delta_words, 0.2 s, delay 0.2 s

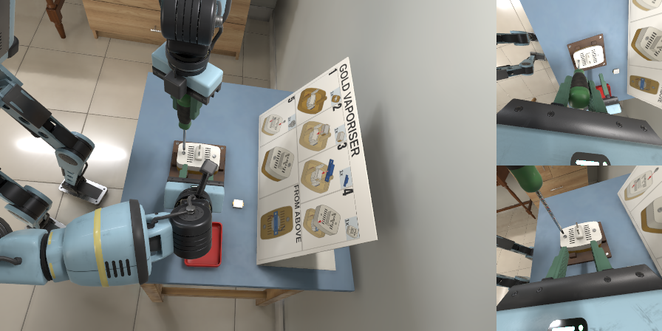R 5 664 332, 1 57 82, 100 1 -2, 42. L -26 526 400, 0 100 0, 87 0 -50, 29. Camera 758, 16 87 47, 98 -18 0

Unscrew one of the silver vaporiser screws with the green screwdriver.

R right 0 L up 1 near 2 cw 54 close 28
